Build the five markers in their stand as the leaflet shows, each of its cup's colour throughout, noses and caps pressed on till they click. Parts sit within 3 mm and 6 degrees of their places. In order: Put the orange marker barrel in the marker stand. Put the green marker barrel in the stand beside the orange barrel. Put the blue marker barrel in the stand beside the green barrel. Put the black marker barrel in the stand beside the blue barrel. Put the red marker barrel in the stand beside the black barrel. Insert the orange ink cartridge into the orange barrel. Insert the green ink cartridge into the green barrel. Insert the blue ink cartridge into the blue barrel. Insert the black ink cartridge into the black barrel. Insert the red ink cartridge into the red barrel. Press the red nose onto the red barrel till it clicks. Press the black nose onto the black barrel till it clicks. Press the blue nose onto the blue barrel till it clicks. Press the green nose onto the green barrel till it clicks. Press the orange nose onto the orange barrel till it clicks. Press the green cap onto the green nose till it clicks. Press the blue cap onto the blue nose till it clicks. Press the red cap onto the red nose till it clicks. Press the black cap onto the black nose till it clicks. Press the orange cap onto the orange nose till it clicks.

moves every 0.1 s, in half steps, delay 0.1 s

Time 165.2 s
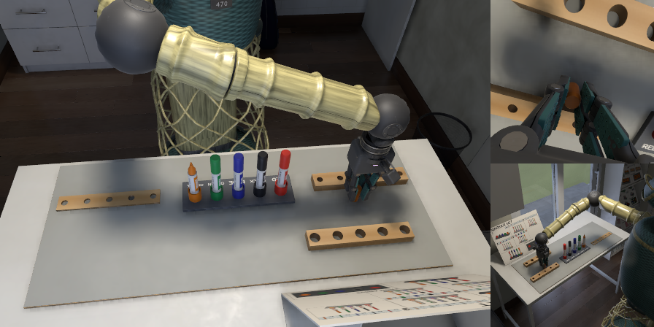C549 R572681386501600500401501489019e458583387

R501428502
R500412500
R494402499
R484400499
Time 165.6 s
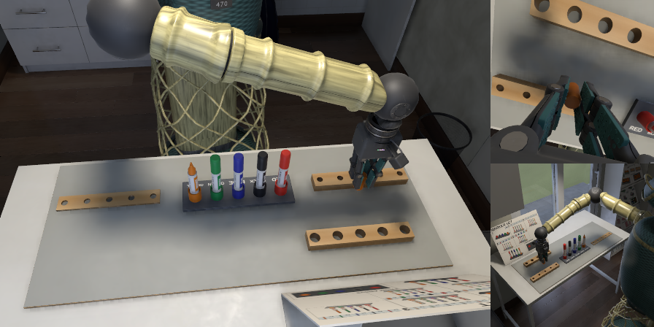C549 R572667387501600500401501489019e456575387

R466412501
R446428500
R423450497
R408468496
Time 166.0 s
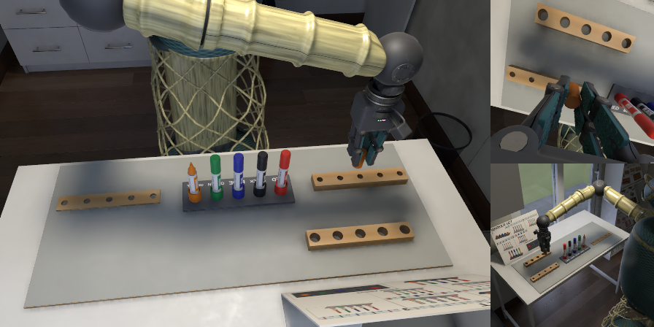C549 R565648386501600500401501489019e447564388

R400482496
R398486496
R396490497
R396492497
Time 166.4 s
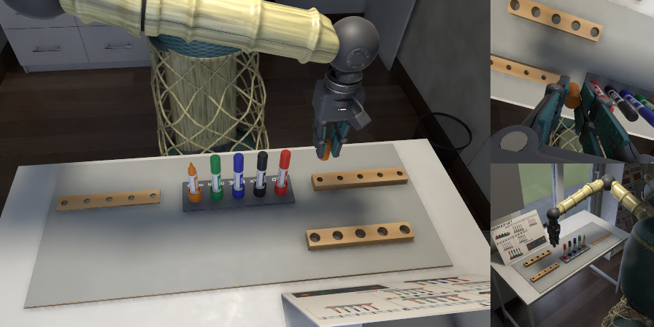C549 R544642386501600500401501489019e426560387

R397490499e400502509
R399490498
R396492497
R397492499
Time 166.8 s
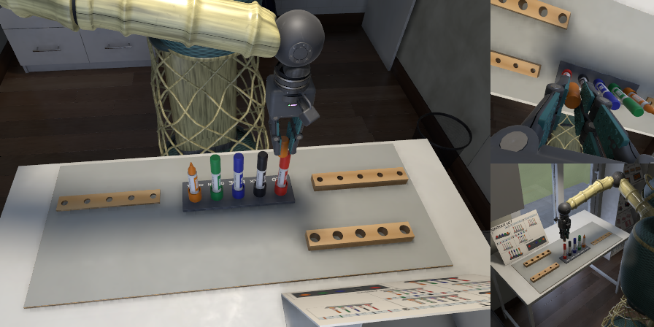C549 R522640385501600500401501489019e403559389

R396490497
R398490496
R398492496
R400496496
